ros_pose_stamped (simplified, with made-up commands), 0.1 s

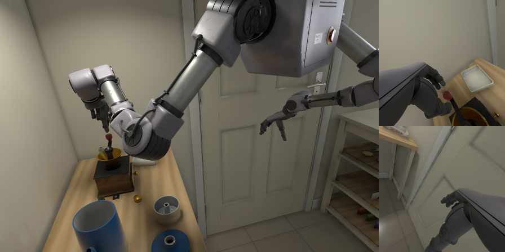R 147 -264 851, 0 0 -100, 100 0 0, 96, tips 15 -12 123, 26 105 124, 5 106 125, -16 106 122, -40 102 103. L 510 385 1033, 0 0 -100, -83 56 0, 41, tips 15 -19 124, 23 -75 126, 5 -75 125, -11 -40 66, -27 -38 59. Base. Camera -295 678 1360, 68 -61 -41, -69 -72 -7
right_pose: {position: {x: 0.1470, y: -0.2636, z: 0.8506}, orientation: {x: 0.707, y: 0.707, z: 0.000, w: 0.001}}
right_gripper: {position: 0.0960}
right_thumb: {thumb_x: 0.0150, thumb_y: -0.0120, thumb_z: 0.1231}
right_index: {index_x: 0.0259, index_y: 0.1054, index_z: 0.1244}
right_middle: {middle_x: 0.0050, middle_y: 0.1063, middle_z: 0.1253}
right_ring: {ring_x: -0.0161, ring_y: 0.1062, ring_z: 0.1217}
right_little: {little_x: -0.0397, little_y: 0.1020, little_z: 0.1032}
left_pose: {position: {x: 0.5096, y: 0.3846, z: 1.0332}, orientation: {x: 0.468, y: -0.884, z: -0.002, w: 0.001}}
left_gripper: {position: 0.0407}
left_thumb: {thumb_x: 0.0149, thumb_y: -0.0190, thumb_z: 0.1240}
left_index: {index_x: 0.0230, index_y: -0.0748, index_z: 0.1256}
left_middle: {middle_x: 0.0050, middle_y: -0.0747, middle_z: 0.1254}
left_ring: {ring_x: -0.0113, ring_y: -0.0399, ring_z: 0.0657}
left_little: {little_x: -0.0271, little_y: -0.0378, little_z: 0.0592}
base: {forward: 0.0000, left: 0.0000, turn_left: 0.000}

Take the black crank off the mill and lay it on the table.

right_pose: {position: {x: 0.1466, y: -0.2632, z: 0.8507}, orientation: {x: 0.707, y: 0.707, z: 0.000, w: 0.000}}
left_pose: {position: {x: 0.5287, y: 0.3808, z: 1.0221}, orientation: {x: 0.428, y: -0.904, z: -0.002, w: 0.002}}
left_gripper: {position: 0.0410}
left_thumb: {thumb_x: 0.0153, thumb_y: -0.0184, thumb_z: 0.1240}
left_index: {index_x: 0.0232, index_y: -0.0748, index_z: 0.1256}
left_middle: {middle_x: 0.0050, middle_y: -0.0755, middle_z: 0.1254}
left_ring: {ring_x: -0.0114, ring_y: -0.0399, ring_z: 0.0658}
left_little: {little_x: -0.0273, little_y: -0.0378, little_z: 0.0593}
base: {forward: 0.0000, left: -0.0001, turn_left: 0.000}
